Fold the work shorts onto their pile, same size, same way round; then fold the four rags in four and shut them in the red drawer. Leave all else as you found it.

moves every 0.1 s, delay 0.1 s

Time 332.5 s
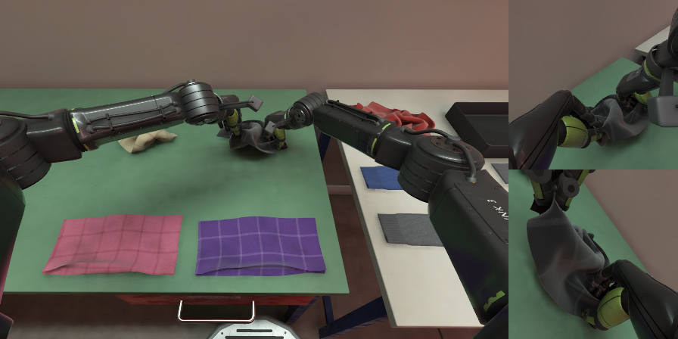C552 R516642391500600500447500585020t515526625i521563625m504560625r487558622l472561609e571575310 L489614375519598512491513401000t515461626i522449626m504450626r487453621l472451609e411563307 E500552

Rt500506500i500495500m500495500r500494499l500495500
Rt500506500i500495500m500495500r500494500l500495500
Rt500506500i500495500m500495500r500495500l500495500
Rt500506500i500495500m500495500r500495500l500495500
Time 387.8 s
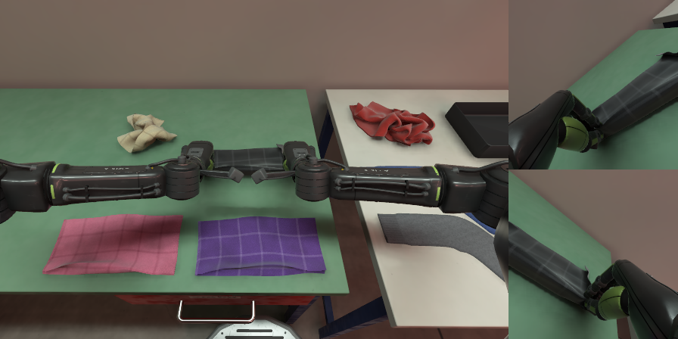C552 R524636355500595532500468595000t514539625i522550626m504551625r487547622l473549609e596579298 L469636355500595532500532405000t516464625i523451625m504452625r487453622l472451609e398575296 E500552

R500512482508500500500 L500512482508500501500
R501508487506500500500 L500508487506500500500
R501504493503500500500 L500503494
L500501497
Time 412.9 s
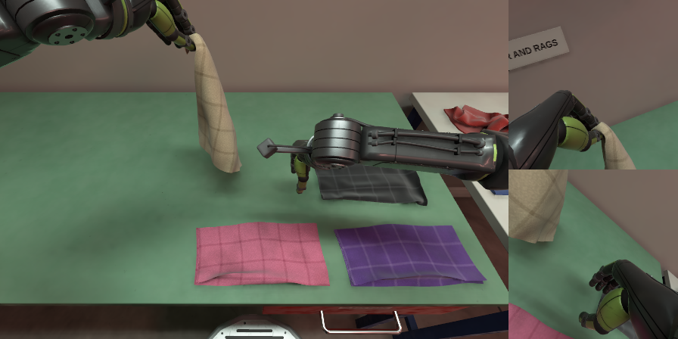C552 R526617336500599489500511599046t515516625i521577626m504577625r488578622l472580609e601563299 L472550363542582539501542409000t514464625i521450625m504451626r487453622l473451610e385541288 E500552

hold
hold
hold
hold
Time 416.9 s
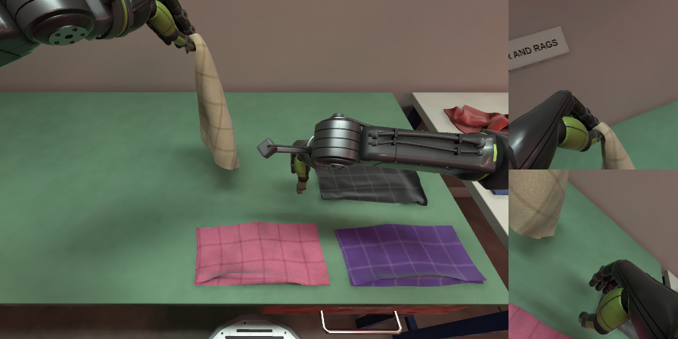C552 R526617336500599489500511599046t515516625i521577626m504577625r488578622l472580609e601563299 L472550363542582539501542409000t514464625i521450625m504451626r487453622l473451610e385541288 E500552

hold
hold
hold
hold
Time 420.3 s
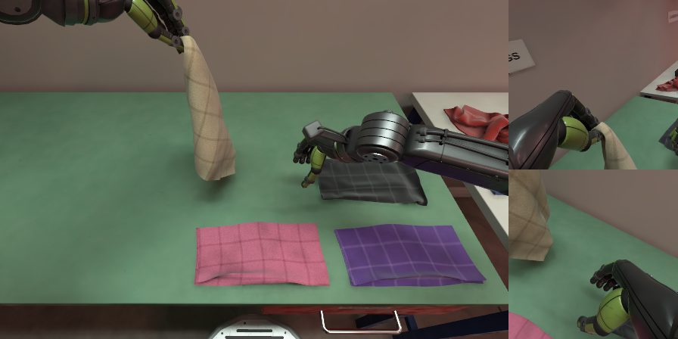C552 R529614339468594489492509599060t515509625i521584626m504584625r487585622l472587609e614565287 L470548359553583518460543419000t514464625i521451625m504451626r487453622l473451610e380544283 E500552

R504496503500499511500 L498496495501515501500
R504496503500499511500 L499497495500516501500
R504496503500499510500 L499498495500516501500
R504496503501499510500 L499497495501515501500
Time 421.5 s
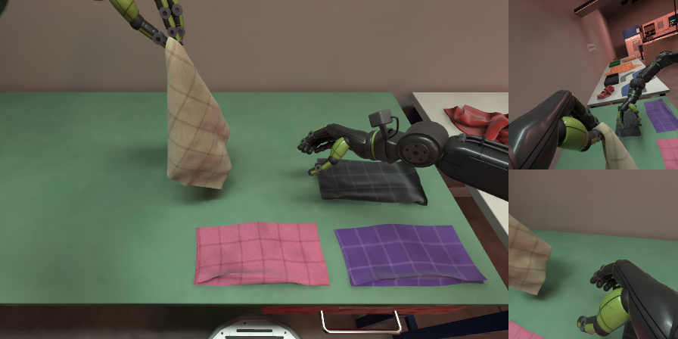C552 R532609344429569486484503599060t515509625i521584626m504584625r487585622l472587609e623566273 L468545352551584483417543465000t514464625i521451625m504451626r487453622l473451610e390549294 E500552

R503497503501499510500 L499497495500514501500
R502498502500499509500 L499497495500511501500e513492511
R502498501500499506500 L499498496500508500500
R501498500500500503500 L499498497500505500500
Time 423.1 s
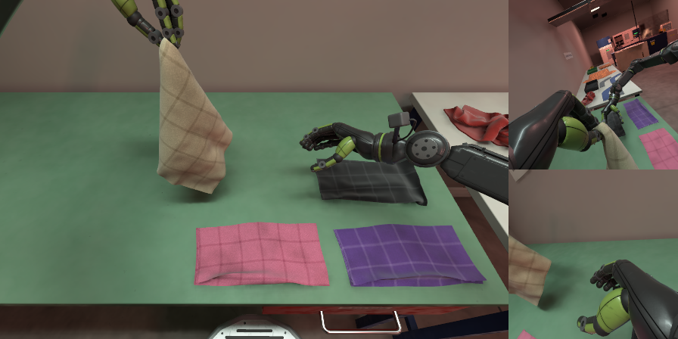C552 R533608346419557485482500598060t515509625i521584626m504584625r487585622l472587609e623570271 L467545350545585473411542484000t514464625i521451625m504451626r487453622l473451610e398547300 E500552

hold
hold
hold
hold
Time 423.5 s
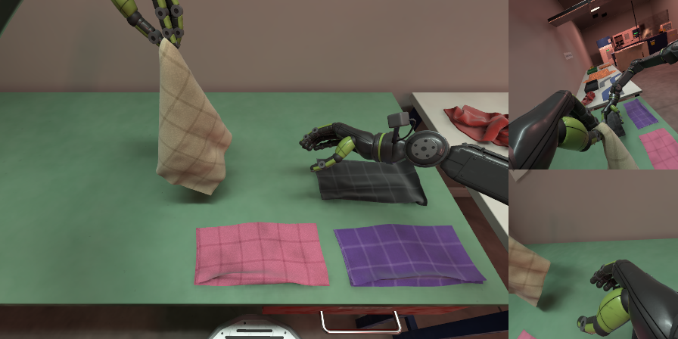C552 R532608346419557485482500598060t515509625i521584626m504584625r487585622l472587609e623570271 L467545350545585473411542484000t514464625i521451625m504451626r487453622l473451610e398547300 E500552

hold
hold
hold
hold
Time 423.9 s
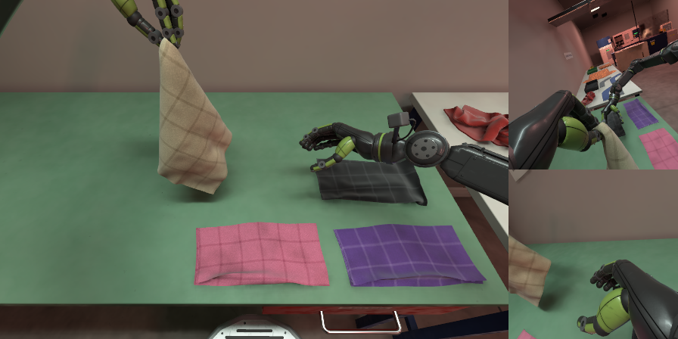C552 R532608346419557485482500598060t515509625i521584626m504584625r487585622l472587609e623570271 L467545350545585473411542484000t514464625i521451625m504451626r487453622l473451610e398547300 E500552

hold
hold
R493501499499499502500
R485505498498498504500
R477509498496497506500
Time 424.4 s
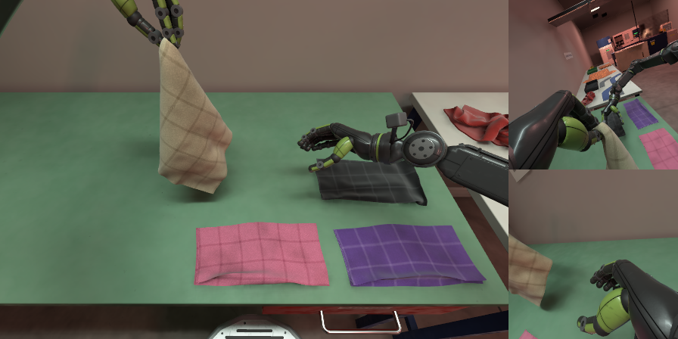C552 R530608346418555484481501598060t515509625i521584626m504584625r487585622l472587609e622571271 L467545350545585473411542484000t514464625i521451625m504451626r487453622l473451610e398547300 E500552

R472510499495496507500
R468512499494495508500
R468512499494496508500
R469512498494496508500
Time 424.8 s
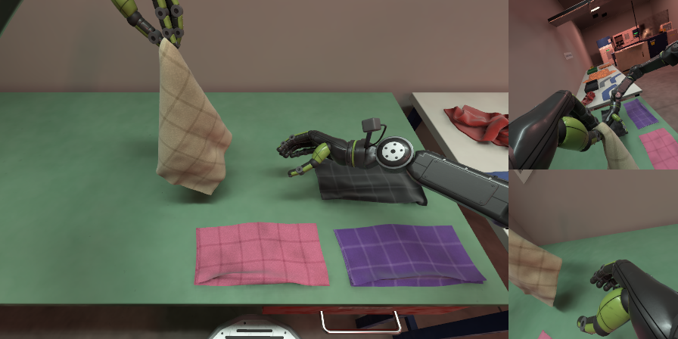C552 R518613345414545474474506596060t515509625i521584626m504584625r487585622l472587609e616580277 L467545350545585473411542484000t514464625i521451625m504451626r487453622l473451610e398547300 E500552

R469512498495496508500e477523513
R469512498495496508500e474524512
R469512499494496508500e472525510
R469512499494496509500e470524509
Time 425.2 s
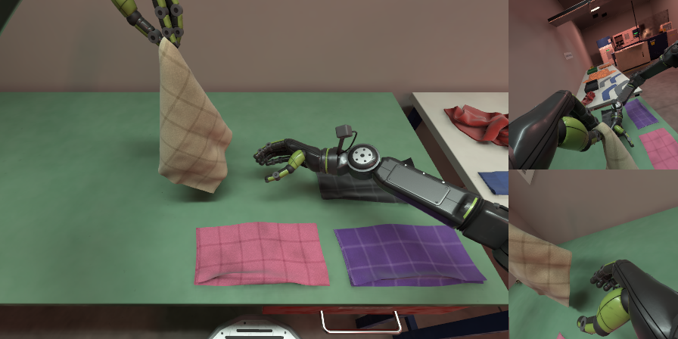C552 R504618344412531465467511594060t515509625i521584626m504584625r487585622l472587609e606590282 L467544350545585473411542484000t514464625i521451625m504451626r487453622l473451610e398547300 E500552

R469513498495496508500
R475509498496496506500
R483506498497497504500
R492503499
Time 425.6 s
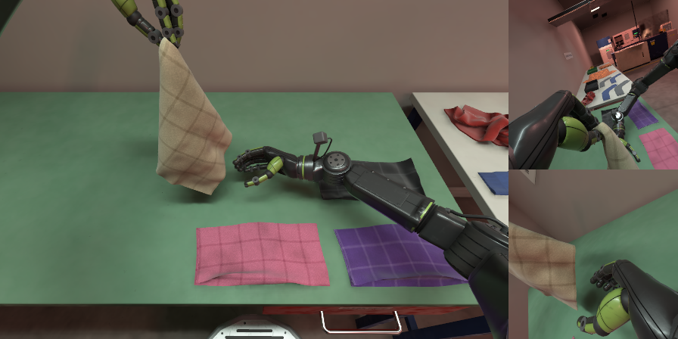C552 R492622344411519457459514590060t515509625i521584626m504584625r487585622l472587609e594599285 L467545350545585473411542484000t514464625i521451625m504451626r487453622l473451610e398547300 E500552

R498500499500500501500
hold
hold
R500499499
hold
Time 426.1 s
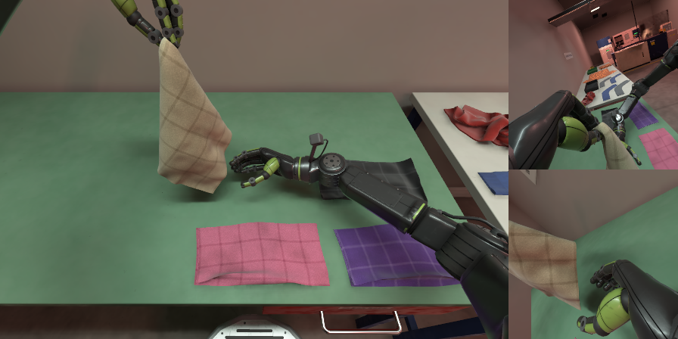C552 R490623344411517457459514590060t515509625i521584626m504584625r487585622l472587609e591601285 L467545350545585473411542484000t514464625i521451625m504451626r487453622l473451610e398547300 E500552

hold
hold
hold
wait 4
R497499497t500505500i500496500m500495500r500495500l500495500
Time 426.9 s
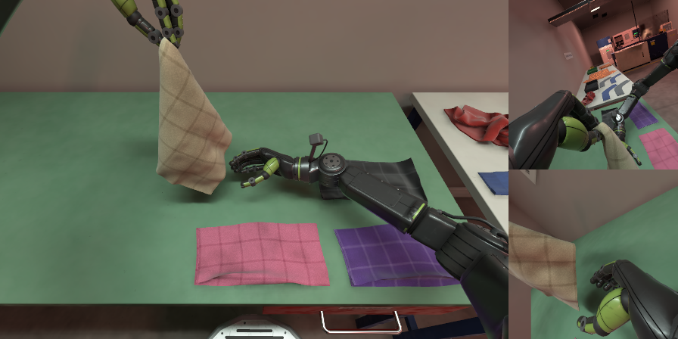C552 R490623344411517457459513590060t515509625i521584626m504584625r487585622l472587609e591601285 L467545350545585473411542484000t514464625i521451625m504451626r487453622l473451610e398547300 E500552

R494500496
R489501494t500505500m500495500r500495500l500495500
R486501492t500504500i500496500m500496500r500496500l500497500
R485501491t500506499i500496499m500498499
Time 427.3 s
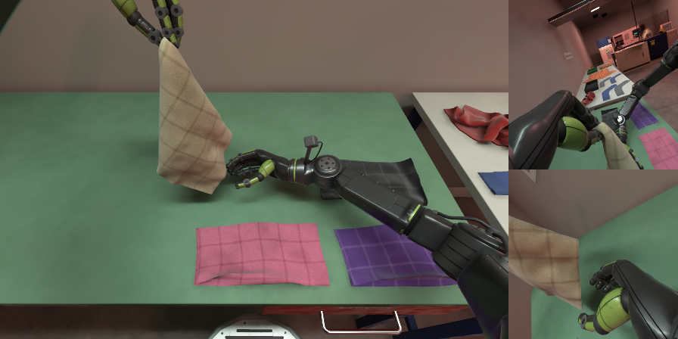C552 R486624342411517457459513590050t515514625i521580626m504578625r488579622l472581609e590602286 L467545350545585473411542484000t514464625i521451625m504451626r487453622l473451610e398547300 E500552

R485501492t500502500i500497500m500499500
R485501492t500506499i500496499m500498499
R485501491t500499500i501500500m500500501
R485501492
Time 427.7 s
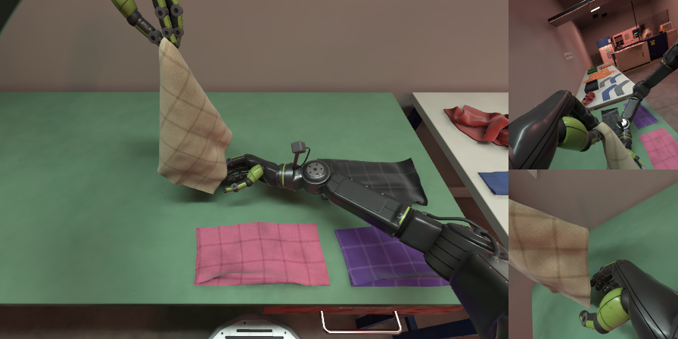C552 R479625338411517457459513590041t515519624i521575625m504576625r488577622l472580609e587603286 L467545350545585473411542484000t514464625i521451625m504451626r487453622l473451610e398547300 E500552

R485501492i500502500
R488500493
R492500495
hold
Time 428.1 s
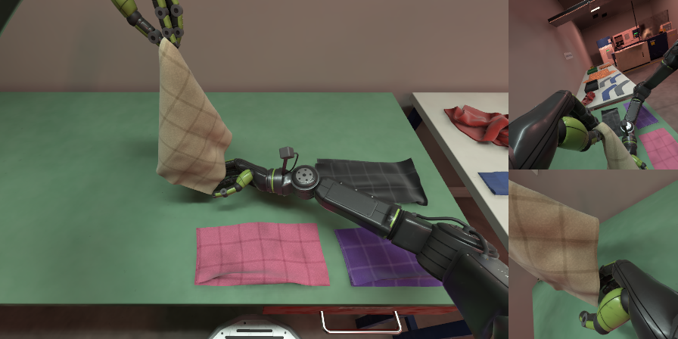C552 R474625336411517457459514590045t515517624i521577625m504577626r488577622l472580609e585604287 L467545350545585473411542484000t514464625i521451625m504451626r487453622l473451610e398547300 E500552

hold
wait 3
R502499499
hold
hold
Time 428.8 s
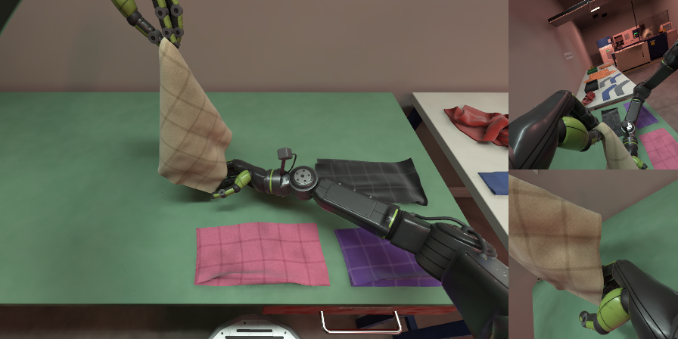C552 R474626336411517457459514590045t515517624i521577625m504577626r488577622l472580609e584604287 L467545350545585473411542484000t514464625i521451625m504451626r487453622l473451610e398547300 E500552

hold
Rt500505500i500496500m500494499r500495500l500495500
hold
Ri500496500r500495500
Rt500504500i500496500m500495500r500495500l500495500
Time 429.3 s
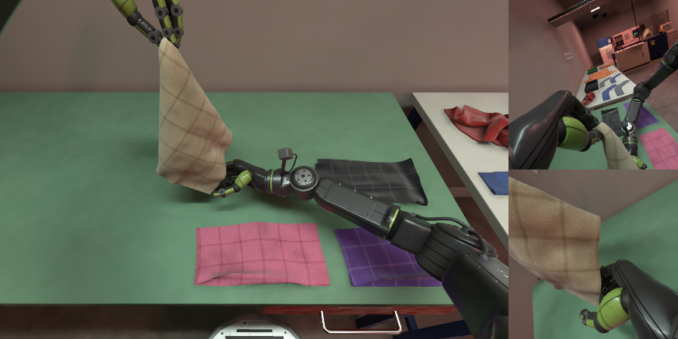C552 R474626336411517457459514590036t515521624i521573625m504572625r488573622l472575609e584604287 L467545350545585473411542484000t514464625i521451625m504451626r487453622l473451610e398547300 E500552

Ri500496500r500495500l500495500
Rt500503500m500496500r500495500l500495500
Rt500503500i500496500m500496500r500495500l500495500
Rt500504500m500496500r500495500l500495500
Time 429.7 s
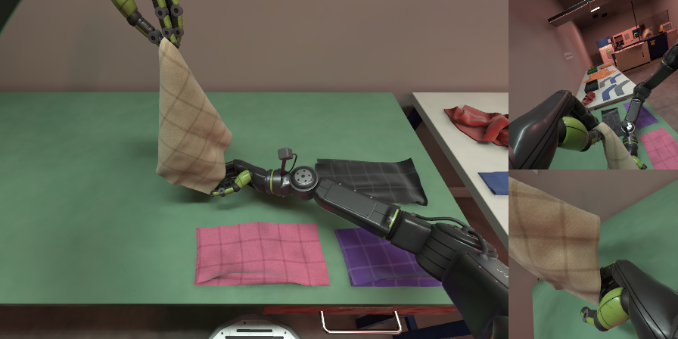C552 R474626336411517457459514590029t515524624i521569625m504567625r488567622l472569609e584604287 L467545350545585473411542484000t514464625i521451625m504451626r487453622l473451610e398547300 E500552

Rt500504500i500496500m500496500r500495500l500495500
Rt500504500i500496500m500496500r500495500l501494500
Rt500504500m500496500r500495500l501494500
Rt500504500i500496500m500496500r500495500l500494500
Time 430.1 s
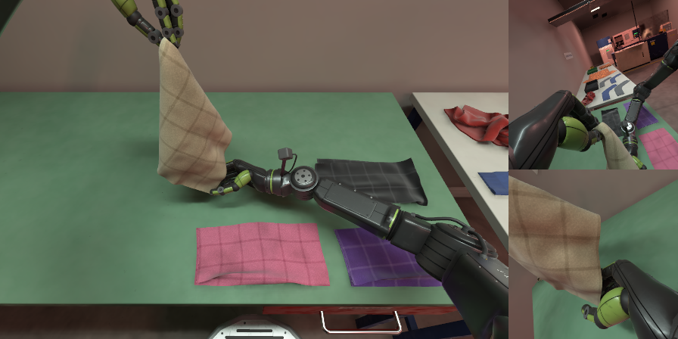C552 R474626336411517457459514590020t515528624i521565625m504563625r488561622l472563609e584604287 L467545350545585473411542484000t514464625i521451625m504451626r487453622l473451610e398547300 E500552

Rt500504500i500496500m500495500r500495500l500495500
Rt500504500m500495500r500495500l500495500
Rt500504500i500496500m500495500r500494500l500494500
Rt499504500i500496500m500495500r500495500
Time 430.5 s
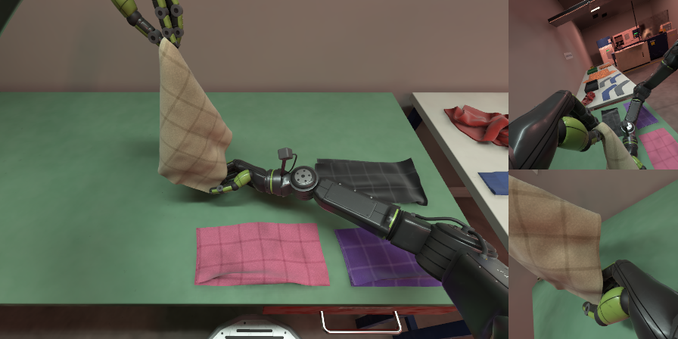C552 R474626336411517457459514590011t516533624i521561625m504557625r488555622l472557609e584604287 L467545350545585473411542484000t514464625i521451625m504451626r487453622l473451610e398547300 E500552

Rt499504500i500496500m500495500r500494500l500494500
Rt500504500i500496500m500495500r500495500l500495500
Rt500505500i500496500m500495500
Rt500505500i500496500m500495500
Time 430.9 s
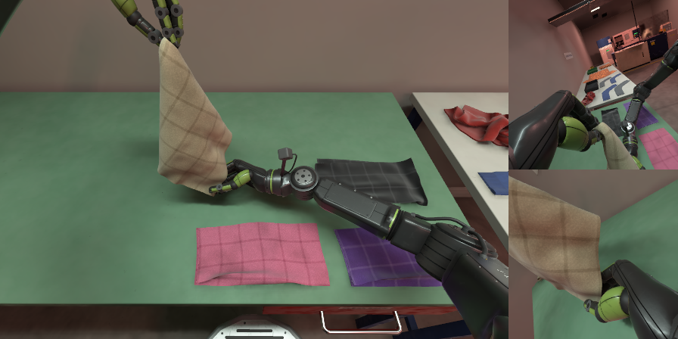C552 R474626336411517457459514590000t515538624i521555625m504550625r487548622l472550610e584604287 L467545350545585473411542484000t514464625i521451625m504451626r487453622l473451610e398547300 E500552

Rt500505500i500495500
Rt500507500i500495500
Rt500508499i500494499
Rt500505499i500496499
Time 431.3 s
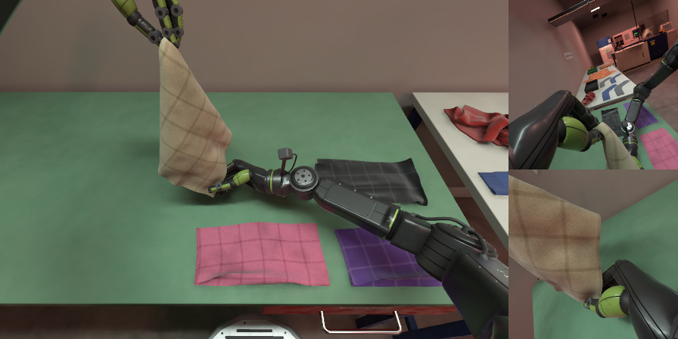C552 R474626336411517457459514590000t515539626i521553626m504550627r487547622l472549609e584604287 L467545350545585473411542484000t514464625i521451625m504451626r487453622l473451610e398547300 E500552

Rt501512496i499494498m500494498
Rt501518493i499491496m501493496
Rt502523491i499488495m501492496
hold
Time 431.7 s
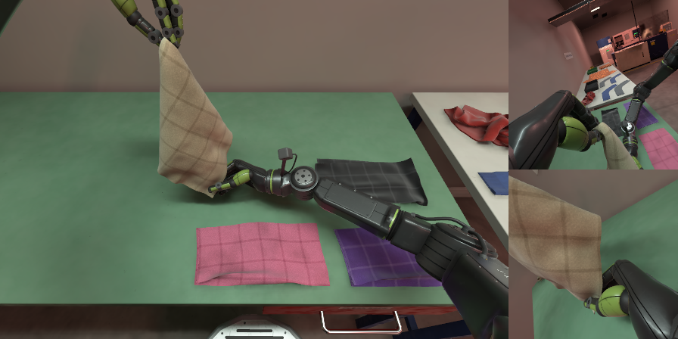C552 R474626336411517457459514590000t515540625i521552626m504550627r487547622l472549609e584604287 L467545350545585473411542484000t514464625i521451625m504451626r487453622l473451610e398547300 E500552

hold
Ri498489496
hold
hold
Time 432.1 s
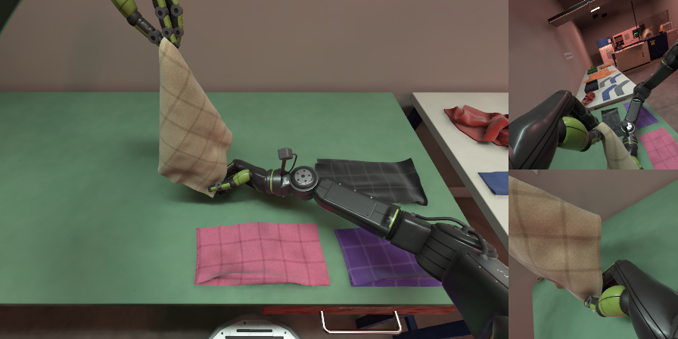C552 R474626336411517457459514590000t515540625i522551626m504549627r487547622l472549609e584604287 L467545350545585473411542484000t514464625i521451625m504451626r487453622l473451610e398547300 E500552

hold
hold
hold
hold
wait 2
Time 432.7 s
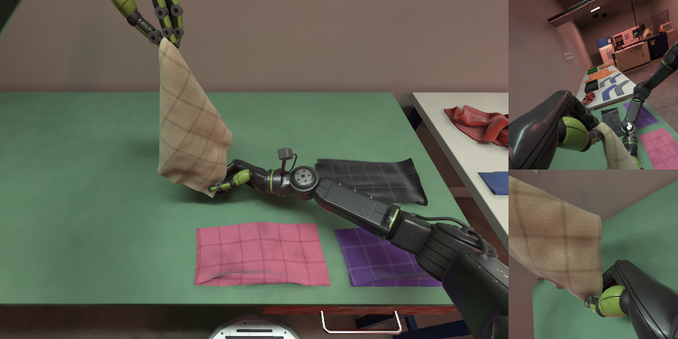C552 R474626336411517457459514590000t515540625i521551626m504549627r487547622l472549609e584604287 L467545350545585473411542484000t514464625i521451625m504451626r487453622l473451610e398547300 E500552

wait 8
R506495495498501499500 L500500501501498501500
R512490491497502498500 L499501505501496502500
R519484487496503497500e529474505 L498503508501495503500
R522481483495503496500e534462508 L498505510501494504500
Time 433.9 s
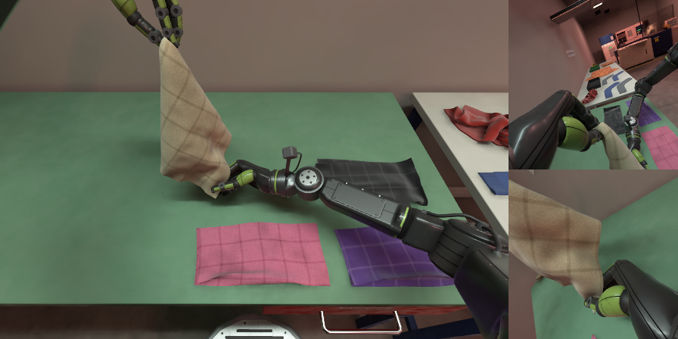C552 R479622333411518459462519591000t515540625i521551626m504549627r487547622l472549609e592598288 L466546353544586476411540480000t514464625i521451625m504451626r487453622l473451610e398546300 E500552

R523478482495503496500e533454510 L497507511501493504500
R522477483495503496500e528449510 L496508511502493504500
R521477485494503495500e523444510 L495510511502492505500
R520476486494503495500 L495511510501492505500
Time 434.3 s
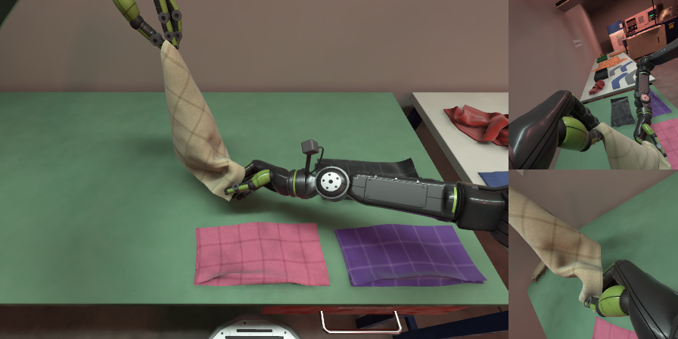C552 R489613326410521463470529591000t515540625i521551626m504549627r487547622l472549609e605575293 L464550359541590483411535471000t514464625i521451625m504451626r487453622l473451610e397546299 E500552

R519475488494503495500 L494512510501493504500
R519474491493503495500 L494513510502493504500
R517474493493502494500 L494514510501491504500
R516474493493501494500 L495515509500491505500
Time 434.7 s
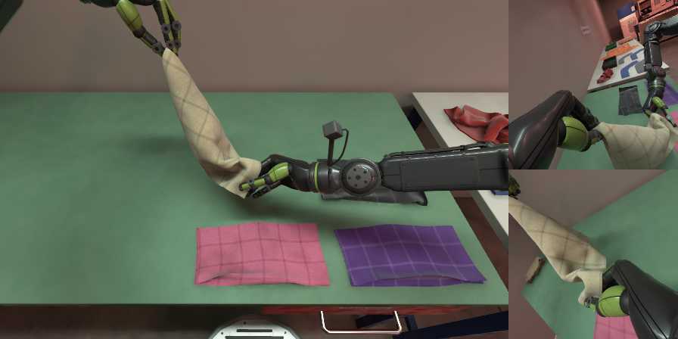C552 R496604323409524466477539589000t515540625i521551626m504549627r487547622l472549609e609554294 L461556363537592488412530463000t514464625i521451625m504451626r487453622l473451610e396546299 E500552

R516472494492501494500 L495518508500491505500
R516471495492501494500 L494521508501490505500
R515470495492501494500 L493522508501490505500
R514469496492501494500 L493524508500490505500
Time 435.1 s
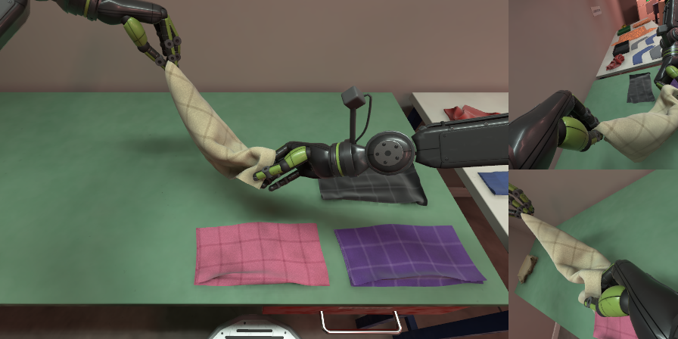C552 R504591322410528466484552584000t515540625i521552626m504549627r487547622l472549609e612531287 L458566368531595494417523449000t514464625i521451625m504451626r487453622l473451610e393549296 E500552

R513467497492502493500e507476481 L493526508500490504500e495504496
R513467498493502494500e507485482 L493527508500491504500e495504496
R510473498494501495500e507494487 L494522506500493504500
R507480499495501497500e505502493 L496516503501495503500
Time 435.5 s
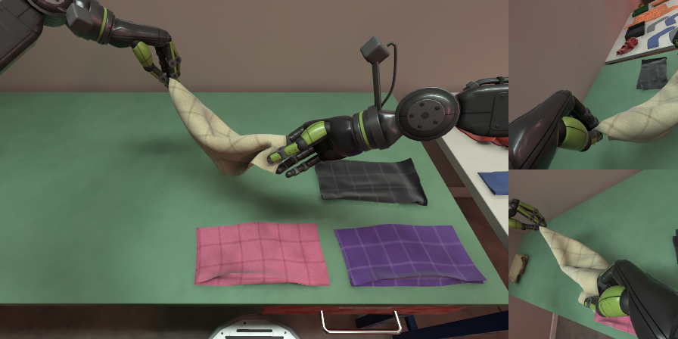C552 R510578321412532465491563578000t515540625i521552626m504549627r487547622l472549609e615523280 L455577372525597497423518438000t514464625i521451625m504451626r487453622l473451610e391551295 E500552

R504489500 L498508501501497502500
R501496499
hold
hold
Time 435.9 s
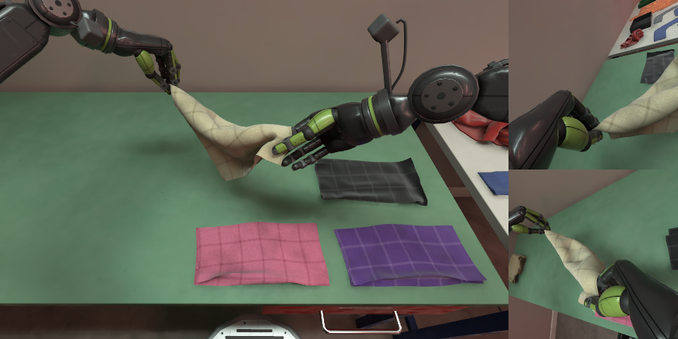C552 R511575321412532465493564576000t515540625i521552626m504549627r487547622l472549609e616524278 L454580373524597498425517436000t514464625i521451625m504451626r487453622l473451610e390551294 E500552

hold
hold
hold
R499500499500500499500
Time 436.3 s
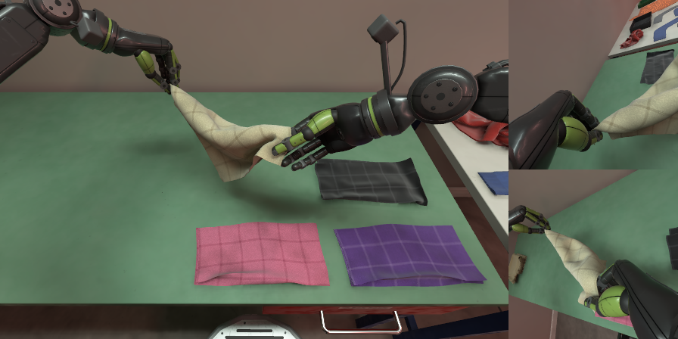C552 R510575321412532465492564576000t515540625i521552626m504549627r487547622l472549609e616524278 L454579373524597498425517436000t514464625i521451625m504451626r487453622l473451610e390551294 E500552

hold
hold
hold
hold
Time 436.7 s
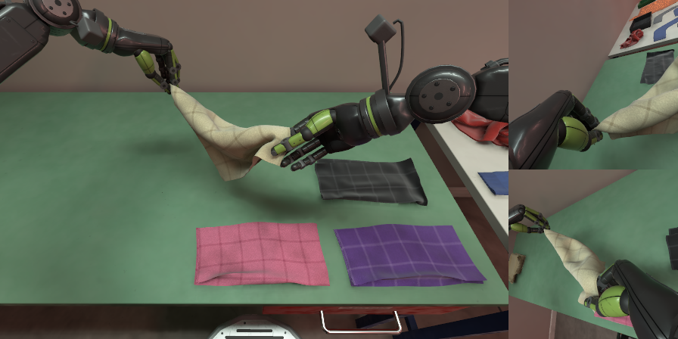C552 R510575321412532465493564576000t515540625i521552626m504549627r487547622l472549609e616523279 L454579373524597498425517436000t514464625i521451625m504451626r487453622l473451610e390551294 E500552

hold
hold
hold
hold
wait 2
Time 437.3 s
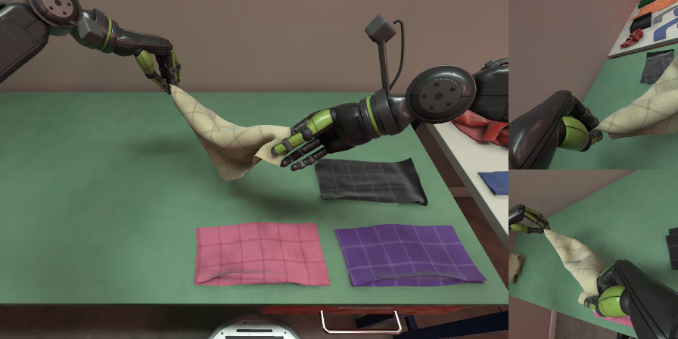C552 R510575321412532465493564576000t515540625i521552626m504549627r487547622l472549609e616523279 L454579373524597498425517436000t514464625i521451625m504451626r487453622l473451610e390551294 E500552

hold
hold
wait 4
R501494501 L503504498500499501500
R502489503499500501500 L506511498499498502500
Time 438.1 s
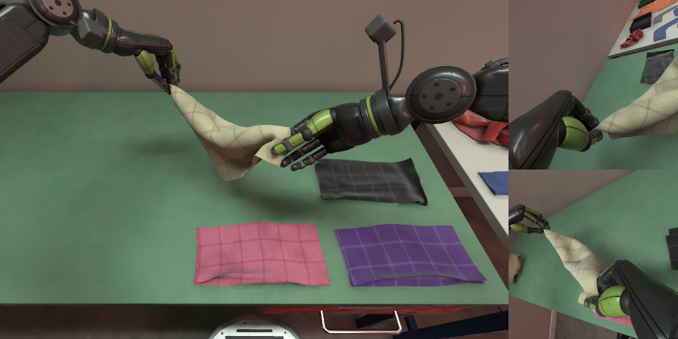C552 R510575321412532465493565576000t515540625i521552626m504549627r487547622l472549609e616523279 L454580373524597498425517436000t514464625i521451625m504451626r487453622l473451610e390552294 E500552

R502483506498501501500 L509518497499496503500
R503479509497501501500e502506501 L511522497500495504500
R503476510497501501500e501506502 L512524496500495505500
R504476511497501501500e499501502 L513525496499495505500
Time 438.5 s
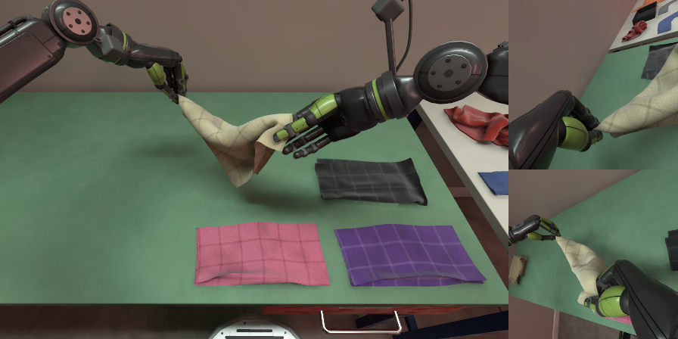C552 R511569324412530464493567574000t515540625i521552626m504549627r487547622l472549609e616524278 L458587372520598498428514432000t514464625i521451625m504451626r487453622l473451610e390553294 E500552

R503476510497501501500 L513524496499495505500
R502478509497501501500 L511523497500495505500
R502482507498501501500 L509518497500496504500
R501486505499501501500 L507513497500497502500
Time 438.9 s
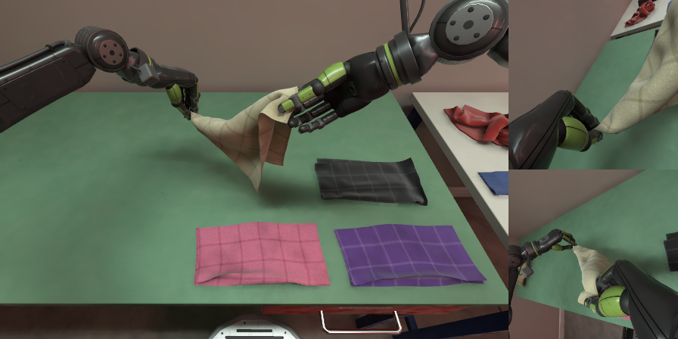C552 R512558329410527465493570571000t515541625i521552626m504549627r487547622l472549609e615523279 L463599371512599498432507427000t514464625i521451625m504451626r487453622l473451610e393555296 E500552

R501492502 L503506498
L501502498500500501500
L500499499
hold
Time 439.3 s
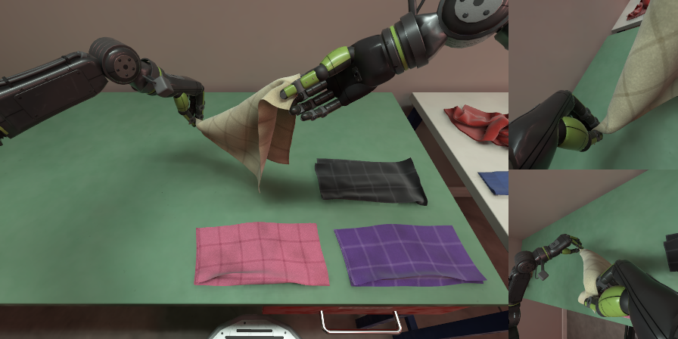C552 R513555331410526465493571570000t515541625i521552626m504549627r487547622l472549609e615523279 L465602370510599498434506425000t514464625i521451625m504451626r487453622l473451610e393555296 E500552

hold
hold
hold
L501500498499499500500t502484494i500507497m500502498r500497501l499497500
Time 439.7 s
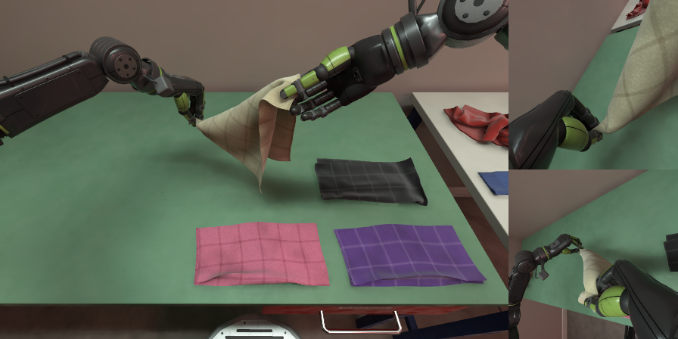C552 R513555331410526465493571570000t515541625i521552626m504549627r487547622l472549609e615523279 L464602370510600498433505426000t514464625i521451625m504451626r487453622l473451610e393555297 E500552

L503502497t501499498i501490502m499490500r499486502l498490501
L505503496498498499500t501516499i500477501m500478501r499477501l497474501
L506504495497498499500t501522500i500472501m500469502r499472499l500475501
L507505495497498499500t500522500i499478499m500479500r501481499l501481499e504500503
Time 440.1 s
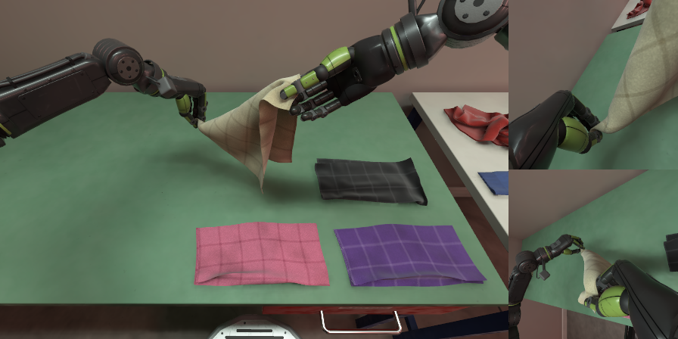C552 R513555331410526465493571570000t515541625i521552626m504549627r487547622l472549609e615523279 L466603370511599497435504424007t515465624i521444627m504442626r487441623l471441611e394556297 E500552

L507505495497498499500t500511500i500487498m500489498r501489499l501491499e504500503
L507504496497498499500i500495499r501495499l501493499e504501503
L507505495497498499500e504502503
L506503496498498499500r500499500e503502502
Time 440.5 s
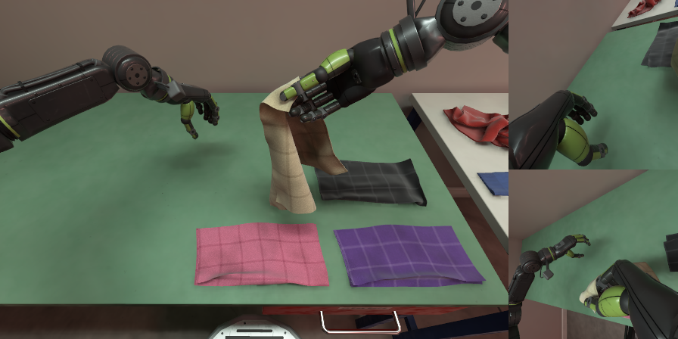C552 R513556331410526465493571570000t515541625i521552626m504549627r487547622l472549609e615523279 L469606367512599491438501422050t515486624i521421625m504421625r487421622l472419610e395556298 E500552

L504502497499499499500e502500502
L502501498499499499500e502500502
hold
L500497499500500500500
